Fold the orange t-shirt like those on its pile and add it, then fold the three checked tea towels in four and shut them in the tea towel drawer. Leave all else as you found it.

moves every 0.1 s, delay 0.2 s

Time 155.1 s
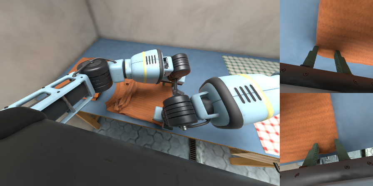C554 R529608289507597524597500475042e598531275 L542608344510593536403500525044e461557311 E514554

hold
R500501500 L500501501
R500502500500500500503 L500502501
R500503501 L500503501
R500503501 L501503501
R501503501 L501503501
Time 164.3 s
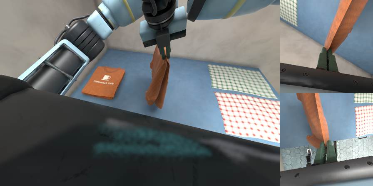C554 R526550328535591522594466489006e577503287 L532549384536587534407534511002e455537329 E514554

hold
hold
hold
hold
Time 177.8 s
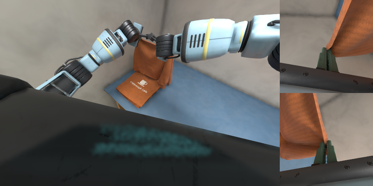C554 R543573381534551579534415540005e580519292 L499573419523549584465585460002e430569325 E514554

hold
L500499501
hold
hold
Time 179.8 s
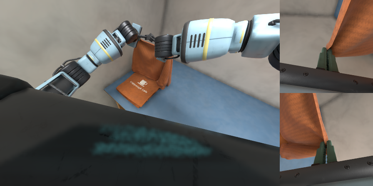C554 R542573379534551579535415540005e580519292 L498573417523549584465585460002e429570325 E514554

R497500496 L497500497
R494501492 L494500493499500500500
R490501489 L490501489
R488501487499500500500 L489502487499500501500
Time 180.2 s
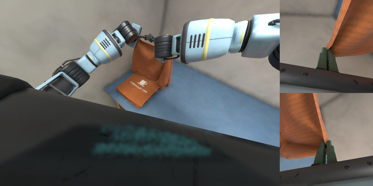C554 R541573378534551579535415540005e580519292 L497573416523549584465585460002e428570324 E514554

R488502486 L489503487
R489503486499500501500 L489503487
R489505487 L489504487499499501500
R490505487 L489505487
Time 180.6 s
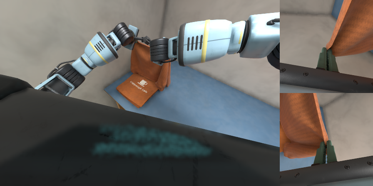C554 R536574373534552578535416541005e579518292 L493574411523550583465584459002e422572323 E514554

R490506487499500500500 L490504488
R490506488 L490505489499500500500
R490506489499500501500 L490506490
R491506490e494499501 L491506490499500501500
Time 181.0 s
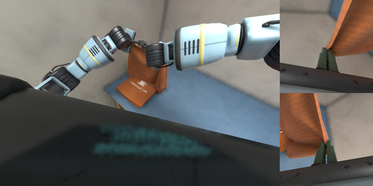C554 R532576368533553578536417542005e577518293 L488576406522551583464583458002e417574321 E514554

R492507490 L492508490
R492509489 L492509490
R492511490499500500500 L492510491
R492512491 L492511491
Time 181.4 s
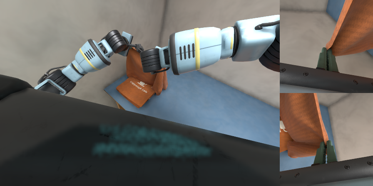C554 R528579363533554578536417542005e574518293 L484579401521552582463583457002e412576318 E514554

R492513491 L492513491499500500500
R493514491 L493515491
R494515492500500501500 L493515492
R494515493 L493515493500500501500
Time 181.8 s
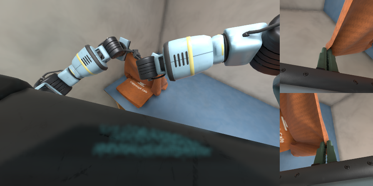C554 R525585359532555577536417543005e572521295 L481584397521553582463582457002e407578315 E514554

R495513494499500500500 L495513495
R496509496 L497509496
hold
L500502499
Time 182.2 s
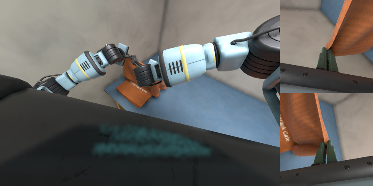C554 R522591356532555577537418544005e570524296 L478590395521553582462582457002e403581312 E514554

hold
hold
hold
hold
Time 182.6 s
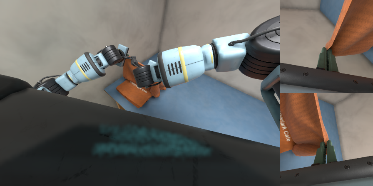C554 R522591356532555577537418544005e569525296 L478591394521553582462582457002e403581311 E514554

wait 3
R498504497 L497503498
R496509494500500501500 L495508495499500500500
R493514491 L493513492
R491515490 L491516490
R490516489499500500500 L490517489
R490517489499501501500 L490517489499500501500
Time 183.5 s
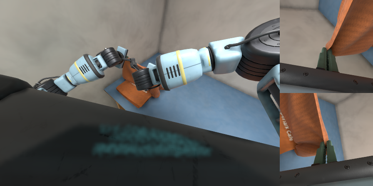C554 R521595354532556577538418544005e568527297 L477594392521554582462581456002e401582310 E514554

R490517489 L491517489
R491517488 L490518489
R490517488499500501500 L490517489499500500500e487500490
R490517488 L490516489
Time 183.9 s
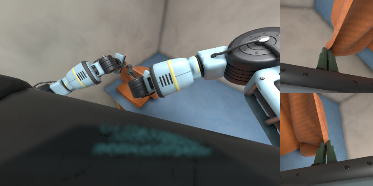C554 R516602350532557576539419544005e564532298 L472601388520555581461581455002e396584305 E514554

R491516489 L491517489
R490517489 L491518488499500501500
R490516489499500501500 L490517489
R490516488e489509500 L489516489499500501500
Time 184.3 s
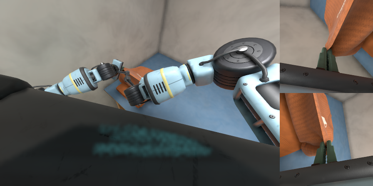C554 R512609345531557576539420545005e560538298 L468609383520555581461580455002e391585300 E514554

R491516488499500501500 L490516488
R490517488 L490517488499500500500
R490516488499500501500 L490517488499500501500
R489516488 L490516489499500501500
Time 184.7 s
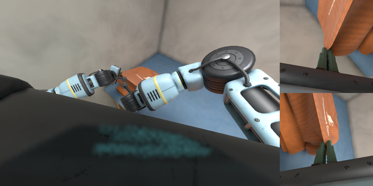C554 R508616340531559575540421546005e555542298 L464616378520556580460579454002e386586296 E514554

R490516488499500501500e493519498 L490516488499500501500
R490516488e497524498 L490517488
R490516488499500501500e495522497 L490517488499500501500
R489517488e492518496 L490517488
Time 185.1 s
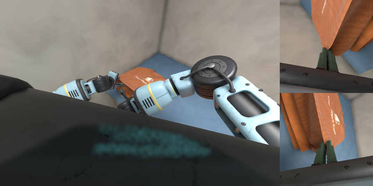C554 R503623335530560574541422546005e551549298 L460623373519558579459578453002e383586291 E514554

R490515489499500500500e493519495 L489515488499500501500
R490515489499500501500e497524495 L489516488498500501500
R492512490499500501500e499522495 L492512491
R495509493e499516496 L495509494
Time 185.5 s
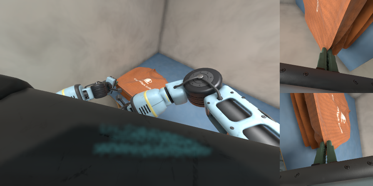C554 R499630330530561573542423547005e548558296 L455630368519559579458577452002e379586287 E514554

R497504497e499507498 L497504497
hold
hold
hold
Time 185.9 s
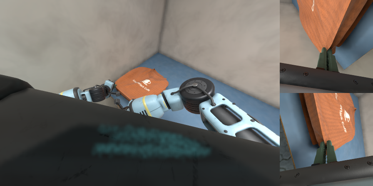C554 R497634327529562573543423548005e548565294 L453634365518560578458576451002e377585284 E514554

hold
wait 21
R503494503 L503494504
R506488507 L507488508
R510482512501500499500 L510481512501500499500
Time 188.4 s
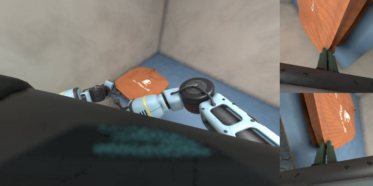C554 R497634327529562573543423548005e548565294 L453634365518560578458576451002e377585284 E514554

R513479515 L512478514
R514476516501500499500 L514475515501500499500
R514475515501500499500 L514475515502500499500
R513475515501500499500 L513475515502500499500
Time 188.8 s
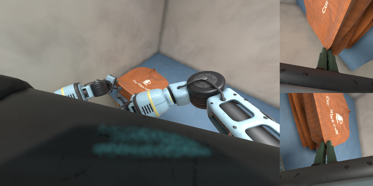C554 R501626332530561574542423547005e552559296 L457626370519559579459577452002e380585288 E514554

R513476515501500498500 L513476515
R513476515 L513475516501500499500
R513475515502499499500 L513475516
R513475515502500499500 L512475515502499499500
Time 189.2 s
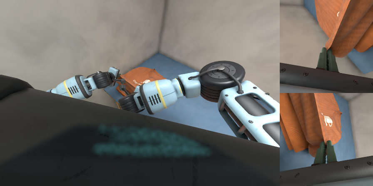C554 R507615338531559574540421546005e558551298 L463615376520557580460579454002e384585294 E514554

R512475515501500499500 L513475514
R513475516501500499500 L512475515501500499500
R513475515501500499500 L513475515501500499500
R513476515501500499500 L513475515501500499500
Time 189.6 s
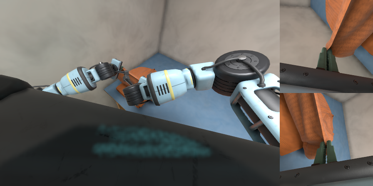C554 R512604345531557576539420545005e564544298 L469604383520555581461580455002e390584300 E514554

R513475515501500499500 L513475514501500499500
R512474515501500499500 L512474514501500499500
R512475514501500499500 L512474514501500499500
R512475514 L513474514501500499500
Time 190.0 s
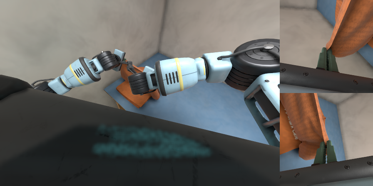C554 R518593351532556576538419544005e570537297 L474594389521554582462581456002e396582307 E514554

R513474515501500499500 L512475515
R513474515 L512474515501500499500
R512475514501500499500 L512474514501500499500
R512475514 L512475514
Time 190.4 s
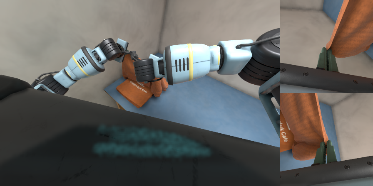C554 R523583357533555577537418543005e575530296 L479583395522553582463582457002e403578313 E514554

R513475515501500499500 L513475514501500499500
R513475515 L513475514
R512475515501500500500 L513475515
R513475515502500500500 L513475515501500500500
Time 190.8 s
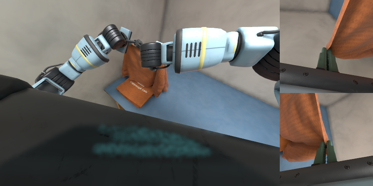C554 R529572364533554578536417542005e579525294 L485572402522551583464583458002e411574319 E514554

R513476515 L513476515
R514476516 L513476515501500499500
R514477516500500499500 L513476515
R514476516 L513476516
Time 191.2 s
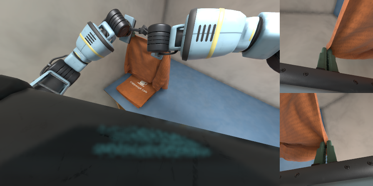C554 R534561370533553578536416541005e582520292 L490561408523551583464584459002e419567324 E514554

R513476516 L514477516501500500500
R514476516501500500500 L514477516
R513478515e501490496 L514478515
R511482512501500499500 L511481512501499499500
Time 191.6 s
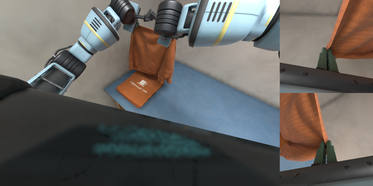C554 R540551377534552578535416541005e584517291 L496551415523550583465584459002e428560327 E514554

R507488509 L507487508
R503494505 L503495504
hold
hold
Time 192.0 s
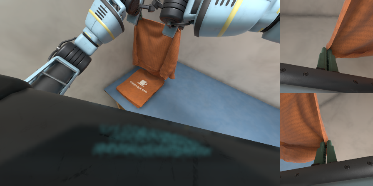C554 R544545382534552579535415540005e584514290 L500545420523549584466585460002e436553329 E514554

hold
hold
hold
R501501499
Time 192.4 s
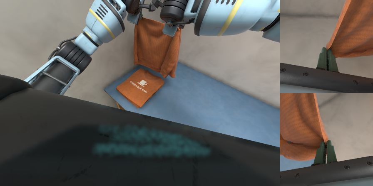C554 R544544382534551579535415540005e584514290 L500544420523549584466585460002e437553329 E514554

hold
hold
hold
hold
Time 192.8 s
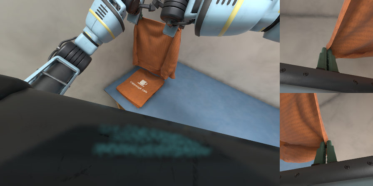C554 R544545382534551579535415540005e584514289 L500544420523549584466585460002e436553329 E514554

hold
hold
hold
hold
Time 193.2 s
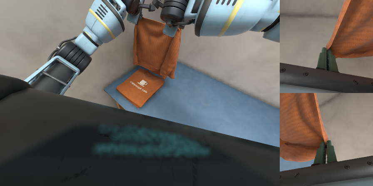C554 R544545382534551579535415540005e584514289 L500544420523549584466585460002e436553329 E514554

B499500499
B499500493
B498500481
B496501466
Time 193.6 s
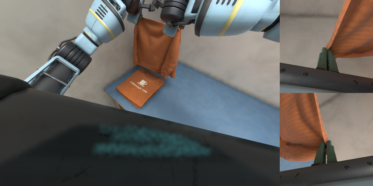C554 R544545382534551579535415540005e584514290 L500545420523549584466585460002e436553329 E514554

B494501452
B493501441
L500498499 B492502433
B492502428
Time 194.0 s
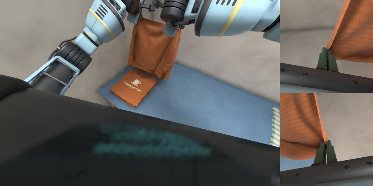C554 R544545382534551579535415540005e583514291 L500545420523549584466585460002e435553328 E514554

B492502426
B492502428
B492501432
B493501439
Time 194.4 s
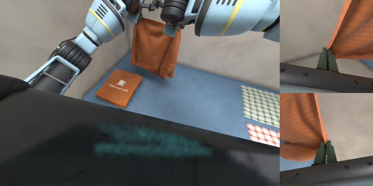C554 R544545382534551579535415540005e583514292 L500544420523549584466585460002e434553328 E514554

B494501450
B495501463
B497501477
hold
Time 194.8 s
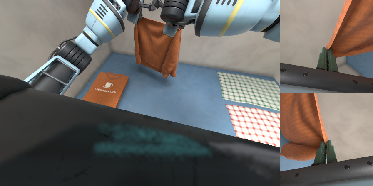C554 R544545382534551579535415540005e583514291 L500544420523549584466585460002e435553329 E514554

hold
hold
hold
hold
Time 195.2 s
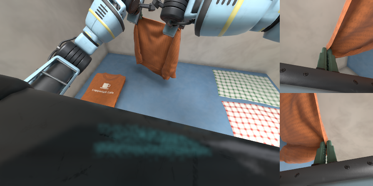C554 R544545382534551579535415540005e584514289 L500544420523549584466585460002e437553329 E514554

hold
R500500500 L500500500
hold
hold
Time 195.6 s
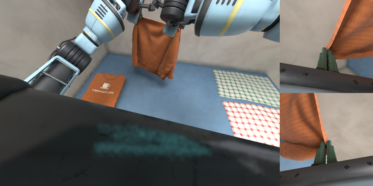C554 R544545382534551579535415540005e584514290 L500544420523549584466585460002e436553329 E514554

hold
hold
hold
hold
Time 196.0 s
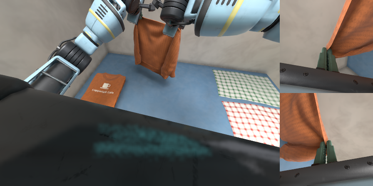C554 R544545382534551579535415540005e584514289 L500544420523549584466585460002e436553329 E514554

hold
hold
hold
hold
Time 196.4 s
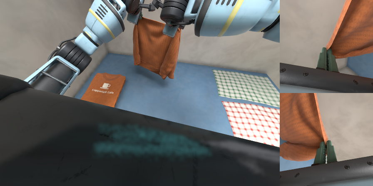C554 R544545382534551579535415540005e584514289 L500544420523549584466585460002e437553329 E514554

hold
hold
hold
hold
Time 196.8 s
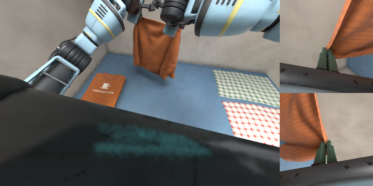C554 R544545382534551579535415540005e584514289 L500544420523549584466585460002e437553329 E514554

hold
hold
hold
hold
